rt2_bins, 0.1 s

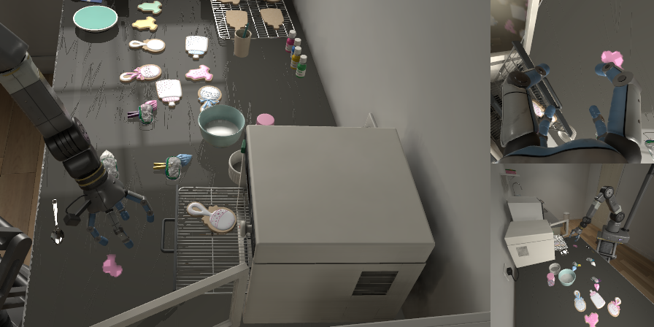R 218 -386 136, 8 -50 -86, 59 72 -36, 89, tips 0 -51 123, 51 0 123, 0 51 123, -51 0 123. Camera -239 -932 1102, 58 36 -73, 60 -80 8

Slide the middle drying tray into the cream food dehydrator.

0 129 127 119 132 128 128 75 128 128 128 128 128 128 128 128 128 128 128 128
